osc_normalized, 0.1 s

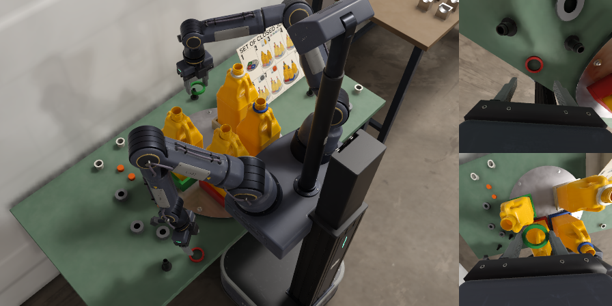R 419 79 442, 0 0 -100, -17 -99 0, 54. L 147 369 92, -20 -14 -97, 57 -82 1, 76. Base. Camera -463 774 1620, 42 -40 -81, -69 -72 0

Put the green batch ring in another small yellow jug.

[0.039, 0.123, 0.054, 0.000, 0.000, 0.000, 0.19, -0.006, 0.008, -0.022, 0.000, 0.000, 0.000, -0.38, 0.000, 0.000, 0.000]
